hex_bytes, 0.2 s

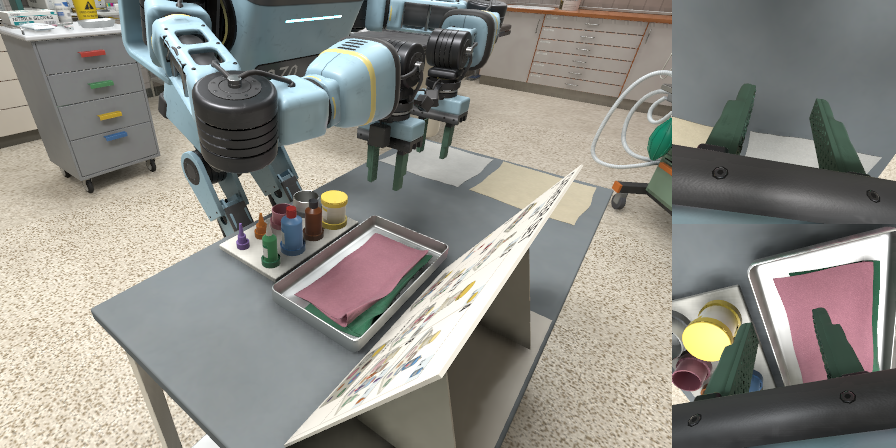R 102 333 683, 0 100 -2, 78 -1 -62, 46. L 224 332 835, 0 100 0, -78 0 63, 46. Base. Camera 472, 1 54 84, 100 -3 0

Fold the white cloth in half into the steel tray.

9B77017FC7FD7F880394064D8F6808800800800940800800800
